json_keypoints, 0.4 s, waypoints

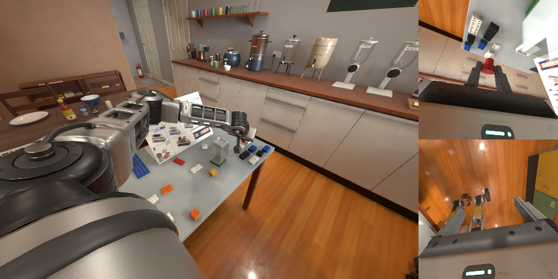R 271 -260 260, 0 0 -100, 0 -100 0, 110. L 594 319 174, 63 16 -76, -25 97 0, 30. Base. Head 45 38. Camera 101 61 578, 56 56 -61, 71 -71 0
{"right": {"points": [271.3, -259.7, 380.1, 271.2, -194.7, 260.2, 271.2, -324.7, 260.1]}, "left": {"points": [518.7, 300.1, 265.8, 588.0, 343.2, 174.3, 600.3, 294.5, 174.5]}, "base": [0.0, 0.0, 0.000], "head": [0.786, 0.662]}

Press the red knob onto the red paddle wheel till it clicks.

{"right": {"points": [271.2, -259.7, 380.2, 271.2, -194.7, 260.2, 271.2, -324.7, 260.2]}, "left": {"points": [519.8, 300.1, 313.6, 592.7, 328.7, 222.1, 597.6, 309.4, 222.1]}, "base": [-0.2, 0.0, 0.000]}
